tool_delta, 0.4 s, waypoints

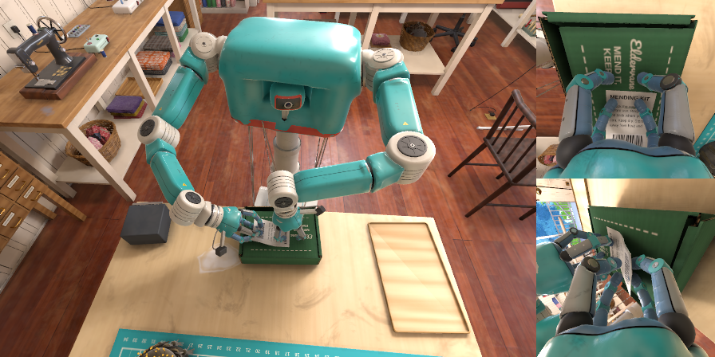R -47 673 299, 78 62 -1, -43 56 71, 18, tips 0 -17 122, 15 0 123, 0 15 122, -15 0 123. L 52 690 303, 14 99 -4, 69 -13 -71, 43, tips 0 30 123, 29 0 123, 0 -27 122, -28 0 122. Base. Camera 1683, -2 81 58, 100 2 0

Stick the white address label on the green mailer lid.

R500500499500500500508t500500501i501500500m500507501r500500500 L496496504499501500506i501500500m500495502r494500503 B500500500
